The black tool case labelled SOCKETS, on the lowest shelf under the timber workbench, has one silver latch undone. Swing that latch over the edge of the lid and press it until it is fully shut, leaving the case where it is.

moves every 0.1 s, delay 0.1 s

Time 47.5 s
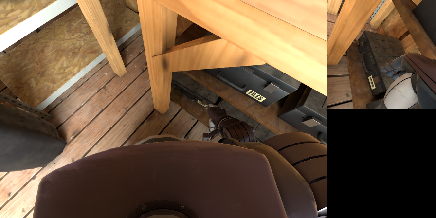C569 R545642296500600500490500600081t513490603i518589604m503590605r489590602l476588586e569604210

hold
Rt506503501i500503499m500501500
Rt531522501i501508497m500508499r500503499
Rt549548489i503521488m500521494r499511496l498504498
Rt544570472i504527481m500528489r497524487l495508494
Rt512577460i504524481m500526486r496526483l492513488
Rt490556467i502514486m500519486r497519486l492513488
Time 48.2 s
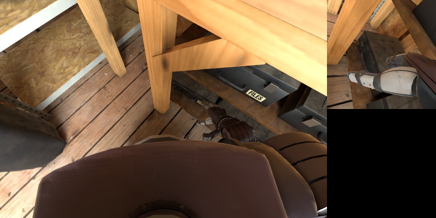C569 R545642296500600500490500600058t565542589i521612591m503613598r488606595l474592583e569604210

Rt482531482i501503497m500508493r498507493l495507493
Rt490509496i501500500m501501499r500501499
Rt494499505i501492507m501478514r500489508l499498501
Rt492491511i502484513m501431511r503450516l502478512
Rt485486514i501477516m501412477r505418492l509443506
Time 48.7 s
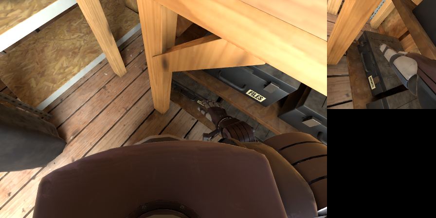C569 R545642296500600500490500600019t550583567i523615588m504614597r486613590l467599576e569604210

Rt480486511i501483511m500432454r506426459l513433479
Rt483490505i500489506r503460449l511453460
Rt491493502i500494502m500496480l506483465
Rt497497500i500497501m500500494l503500483
Rt500497501m500501495r500500497l501501495
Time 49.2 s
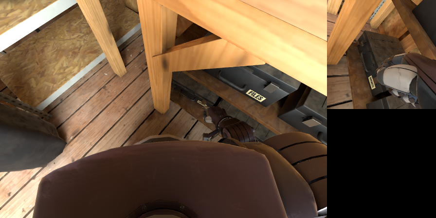C569 R545642296500600500490500600000t527567579i524593602m504533558r492532551l481531549e569604210

R500502500
R500508500t500499500e500507500
R499515500e500516500
R499522501e500522500
R499526501e499522500
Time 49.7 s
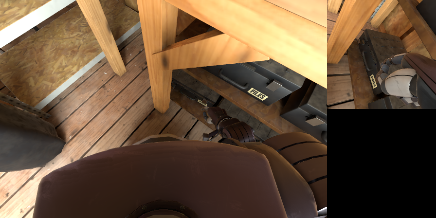C569 R545645294500600500490500600000t527566579i524593602m504534553r492532549l482531546e569606207

R500525500e499521500
R500523500e500521499
R500522500e500521500
R499521500e500521500
R499520500e500521500
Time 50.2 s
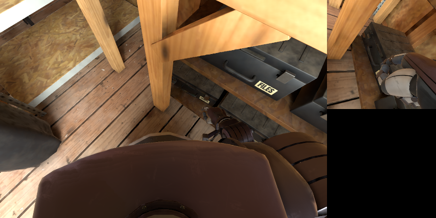C569 R551646295500600500489500599000t527566579i524593602m504534553r492532549l482531546e575605208

R499519500e501521500
R500522500e500522500
R500522500e500522500
R500518500e501522501
R500511501e502518502
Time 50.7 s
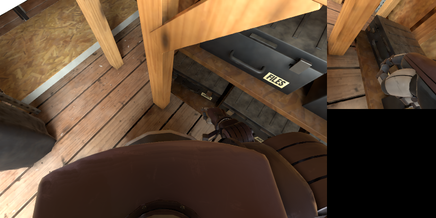C569 R550648293500600500490500599000t527566579i524593602m504534553r492532549l482531546e574607206

hold
hold
R499500500
hold
hold
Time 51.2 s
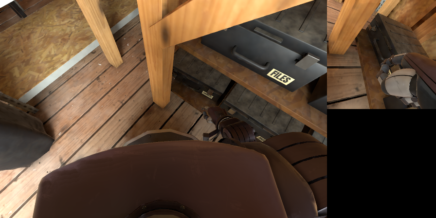C569 R547645293500600500490500600000t527566579i524593602m504534553r492532549l482531546e571607207

R499504505503494496500
R499507510506488492500
R499508513507484490500
R498507514508484490500
R497506514508485491500
R498506514508486491500
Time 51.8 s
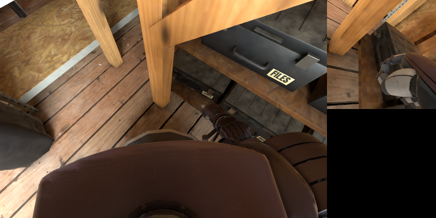C569 R547647298512599511470493595000t527566579i524593602m504534553r492532549l482531546e575607210

R498506514508486490500
R497506514508485489500
R496505515509486489500
R496505515509486489500
R496505515509486489500
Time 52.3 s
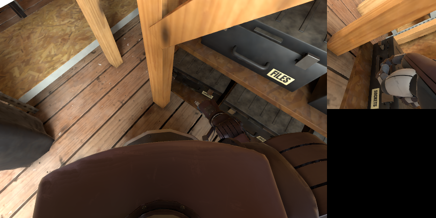C569 R546650307524592530445488583000t527566579i524593602m504534553r492532549l482531546e580607217

R496505515509487489500
R495504515509487489500
R495504515509487489500
R495504515509487489500
R494504515509488488500
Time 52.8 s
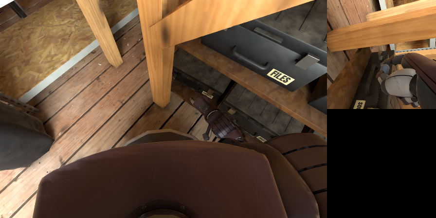C569 R544652315532580551425489565000t527566579i524593602m504534553r492532549l482531546e583608223

R494503516510488488500
R494503516510488488500
R493504515510488488500
R492504515510489488500
R492503515510489488500
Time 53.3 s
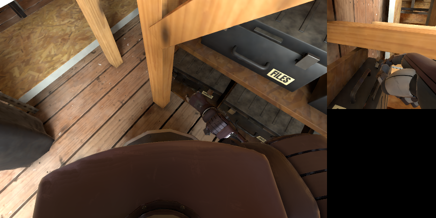C569 R541654324534562571411497546000t527566579i524593602m504534553r492532549l482531546e583609230

R492504515510489487500
R492504516511490487500
R491504516511490487500
R491505515511490488500
R492505514510491488500
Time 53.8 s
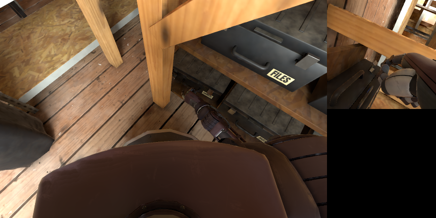C569 R536655332531539587405512529000t527566579i524593602m504534553r492532549l482531546e579613235

R495504509507495492500
hold
hold
hold
R498503506504497495500
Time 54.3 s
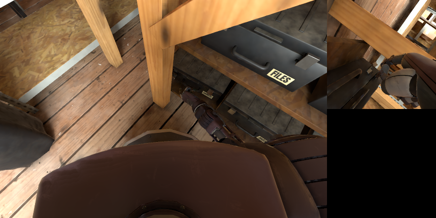C569 R534656336528526592405520523000t527566579i524593602m504534553r492532549l482531546e575615237

R495507512508494489500
R494510515510493487500
R494510514510493487500
R493510514510493486500
R493510515510493486500
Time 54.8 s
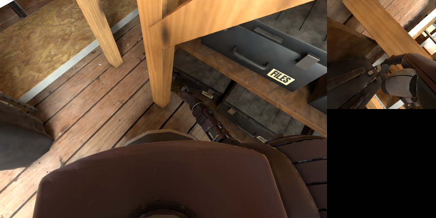C569 R532659343521507598408535517000t527566579i524593602m504534553r492532549l482531546e566619239

R492510515510495488500
R492508514510496490500
R492507512509497491500
R493506512508498492500
R493504512508500495500
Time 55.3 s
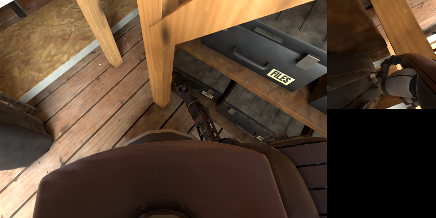C569 R527663350512487598415550517000t527566579i524593602m504534553r492532549l482531546e549623244

R493503510507501497500
R492502508507502498500
R493501507506502499500
R494501507505502501500
R496499507e496499510
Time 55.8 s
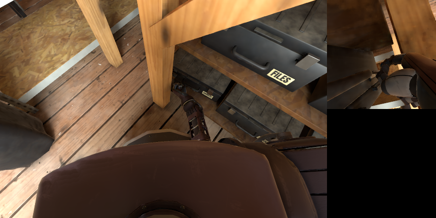C569 R524664355513474596417551525000t527566579i524593602m504534553r492532549l482531546e537623251

R499494506501498500500e509500503
R501489504499495500500
R501486502499494500500
R501485501500494501500
R501485502500495501500i499498501
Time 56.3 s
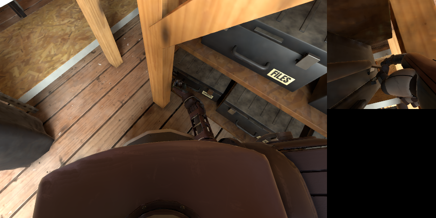C569 R523659357508473596416550521000t527566579i525594601m504534553r492532549l482531546e541623252

R502486502500497501500
R503487503501499501500i499497501
R503489504501500501500
R503492505500501501500i499497501
R503495505i499497501
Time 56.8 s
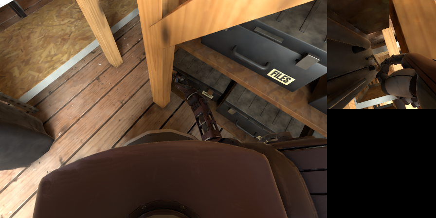C569 R525653358505473596414548518000t527566579i524593602m504534553r492532549l482531546e548623252

R501497503500501500500i500499500
Ri501500500
hold
hold
R502501493500502499500
R505503484500503499500
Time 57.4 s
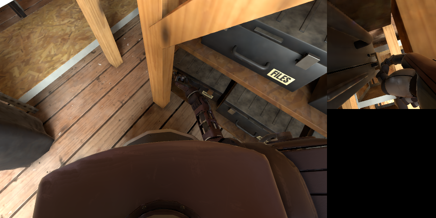C569 R525652359506474596414548519000t527566579i524593602m504534553r492532549l482531546e549623252

R509501476500504499500
R512497472499504499500
R513492466499504499500
R512488461499504499500
R509486461500503499500
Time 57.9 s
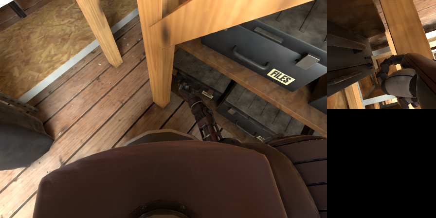C569 R531651344512475596416550523000t527566579i525592602m504534553r492532549l482531546e551623238

R506486464500502499500
R503491477
R501497492500501500500
hold
hold
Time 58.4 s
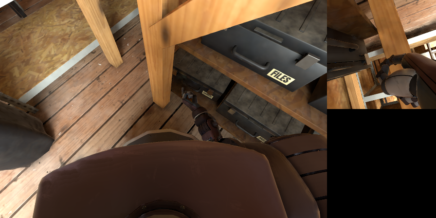C569 R533646333515476596418551525000t527566579i525592602m504534553r492532549l482531546e555619223

hold
hold
hold
hold
hold
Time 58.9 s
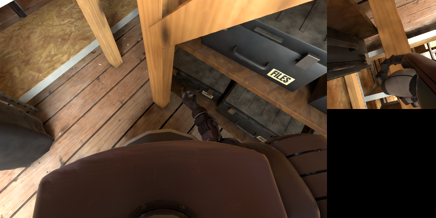C569 R533646333515476596418551526000t527566579i525592602m504534553r492532549l482531546e554620223

hold
hold
hold
hold
hold
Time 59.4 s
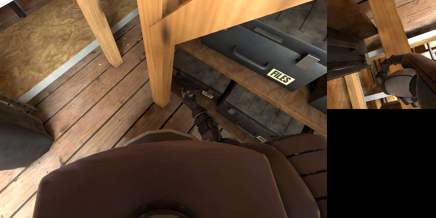C569 R533646333515476596418551526000t527566579i525592602m504534553r492531549l482531546e554620223

done
